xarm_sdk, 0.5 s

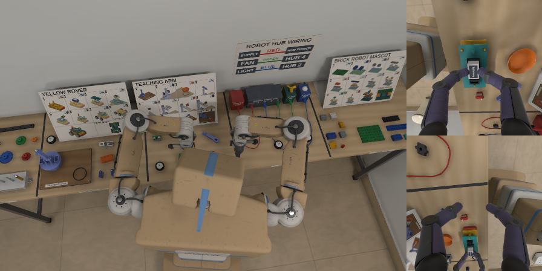R 362 -139 125, 0 -1 -100, -100 -7 0, 45, tips 0 -31 146, 0 31 146. L 351 101 81, -2 0 -100, 98 19 -2, 15, tips 0 14 145, 0 -17 146. Base. Camera -168 -1 1437, 42 2 -91, 6 -100 1
right.set_servo_cartesian([362.2, -138.7, 125.1, 179.7, -0.6, -85.9])
right.set_gripper_position(304)
right.move_thumb(0.0, -31.1, 146.0)
right.move_index(0.0, 30.6, 146.5)
left.set_servo_cartesian([350.9, 101.2, 81.4, -178.7, 0.0, 101.0])
left.set_gripper_position(98)
left.move_thumb(0.0, 14.4, 144.6)
left.move_index(0.0, -16.8, 145.9)
base.move(0.0, 0.0, 0.0)

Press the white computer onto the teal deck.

right.set_servo_cartesian([361.8, -139.2, 125.1, 179.7, -0.5, -85.9])
right.move_index(0.0, 30.8, 146.9)
left.set_servo_cartesian([349.7, 101.3, 62.4, -178.6, 0.0, 101.1])
left.set_gripper_position(0)
left.move_thumb(0.0, -18.7, 124.6)
left.move_index(0.0, 31.5, 110.9)
base.move(0.0, -0.1, 0.0)
